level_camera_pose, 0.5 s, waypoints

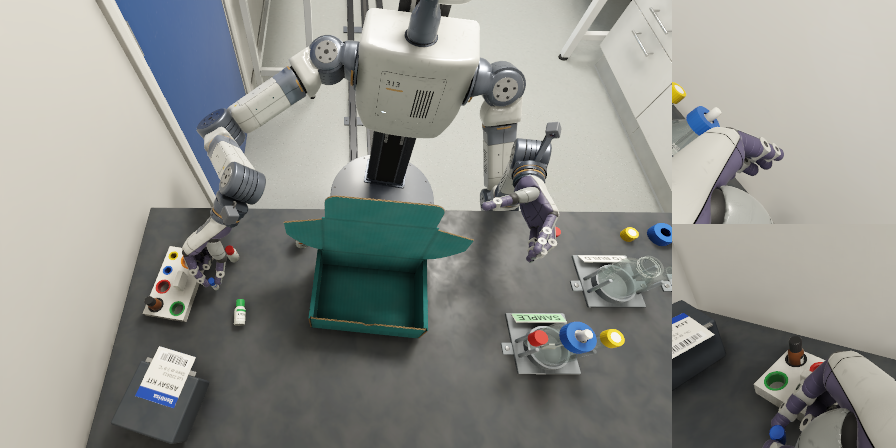R -255 757 259, 11 77 -63, -98 0 -17, 2, tips 15 33 124, 17 56 125, 7 44 71, -10 40 63, -21 39 57. L 333 603 311, -82 -8 -57, -58 7 81, 96, tips 15 12 123, 21 -106 124, 4 -106 125, -13 -107 122, -28 -104 102. Base. Camera 1638, 1 89 46, 100 -1 0
R436689315511577437402500483002t500500500i500500500m500500500r500500500l500500500 L583651328418492443442507581096t500500500i500500500m500500500r500500500l500500500 B500500500

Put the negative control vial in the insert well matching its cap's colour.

R421674321511577437402500483000t502513496i501488496m500500495r500500495l500501496 B499500500
